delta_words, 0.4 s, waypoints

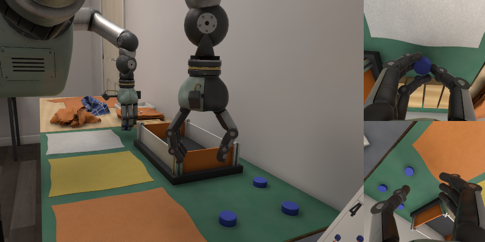R 44 184 518, 1 100 0, -99 1 16, 59, tips 0 -39 145, 23 38 147, 0 38 147, -23 38 147. L -202 280 1079, 1 100 0, -44 0 90, 29, tips 0 19 143, 23 -13 147, 0 -27 147, -23 9 139. Base. Camera 330, 1 23 97, 100 -4 0

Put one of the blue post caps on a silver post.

R right 0 open 1i500500500m500500501r500500500 L right 4 up 59 near 6 tipaway 0 close 15t500473487i500521491m500524492r500500500 B500500500
